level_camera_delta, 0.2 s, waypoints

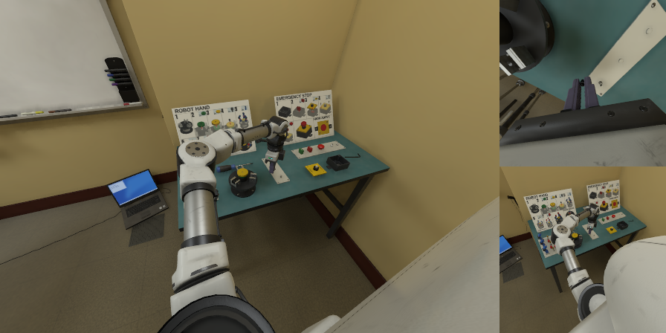R 106 525 587, -1 100 -1, 38 1 92, 9. Base. Head -26 41. Camera 1451, 0 65 76, 100 0 0

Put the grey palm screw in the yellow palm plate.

R487492496500457500491 E501500
